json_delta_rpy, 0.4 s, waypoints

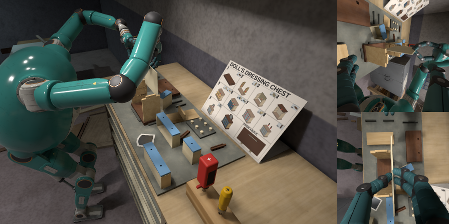R 517 -52 272, -4 37 -93, 97 25 5, 0, tips 0 -8 145, 12 7 146, -12 6 147. L 469 137 252, 25 -84 -48, 11 -47 88, 126, tips 0 84 140, 12 -83 141, -12 -83 142. Base. Camera 401 -963 689, 17 78 -60, 98 -22 0

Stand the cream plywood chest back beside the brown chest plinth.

{"right": {"position": {"x": -0.5, "y": -0.3, "z": -58.0}, "rotation": {"roll": 0.5, "pitch": -0.1, "yaw": 0.0}, "thumb": {"thumb_x": 0.0, "thumb_y": 18.1, "thumb_z": -9.5}, "index": {"index_x": 0.0, "index_y": -12.9, "index_z": -6.5}, "middle": {"middle_x": 0.0, "middle_y": -15.1, "middle_z": -7.5}}, "left": {"position": {"x": 0.1, "y": -0.1, "z": -0.1}, "thumb": {"thumb_x": 0.0, "thumb_y": -0.5, "thumb_z": 0.6}, "index": {"index_x": 0.0, "index_y": -0.2, "index_z": 0.1}, "middle": {"middle_x": 0.0, "middle_y": -0.1, "middle_z": -0.1}}, "base": {"forward": -0.2, "left": 0.2, "turn_left": 0.0}}
